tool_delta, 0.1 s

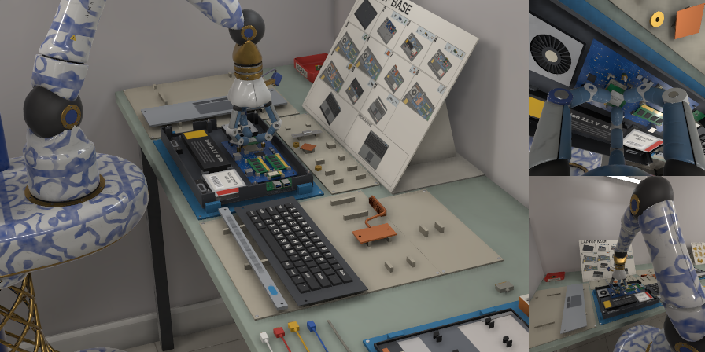R -54 807 1714, -1 100 -1, 34 -1 -94, 21, tips 0 -18 133, 16 9 133, -16 9 132. Base. Camera 832, -1 46 89, 100 3 0

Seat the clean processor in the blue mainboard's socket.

R500499504500500500485t500503498i495497497m505498497 B500500500
